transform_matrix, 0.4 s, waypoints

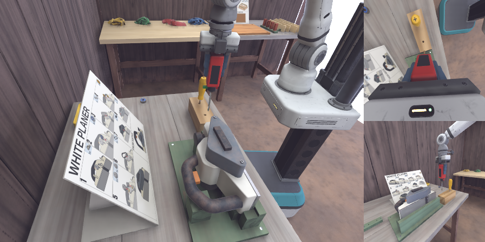R 500 240 262, 0 0 -100, -100 2 0, 42. Base. Camera 620 842 537, -3 -78 -63, -100 0 4
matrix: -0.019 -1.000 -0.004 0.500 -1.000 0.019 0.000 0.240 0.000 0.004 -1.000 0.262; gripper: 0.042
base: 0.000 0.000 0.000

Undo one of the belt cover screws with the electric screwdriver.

matrix: -0.354 -0.935 -0.003 0.497 -0.935 0.354 -0.003 0.307 0.004 0.002 -1.000 0.319; gripper: 0.031
